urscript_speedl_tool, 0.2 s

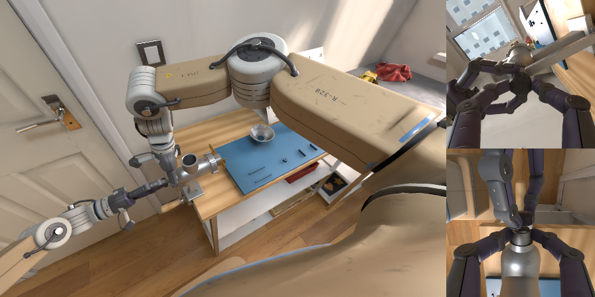R -161 486 298, -6 100 -4, -47 1 88, 17, tips 0 -16 145, 0 18 146. L -187 492 285, 87 0 49, -22 90 38, 23, tips 0 20 146, 0 -19 146. Base. Head -29 49. Camera 623, 0 75 66, 100 0 0

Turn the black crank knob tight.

speedl(in_tool([0.000, 0.000, 0.000, 0.00, 0.00, 0.00]), a=5) # right
rq_move(249) # right
set_thumb([0.000, 0.000, 0.000]) # right
set_index([0.000, 0.000, 0.000]) # right
speedl(in_tool([0.001, 0.003, 0.001, 0.01, -0.01, 1.98]), a=5) # left
rq_move(239) # left
set_thumb([0.000, 0.000, 0.000]) # left
set_index([0.000, 0.000, 0.000]) # left
set_base([0.000, 0.000, 0.00])
set_head([0.00, 0.00])
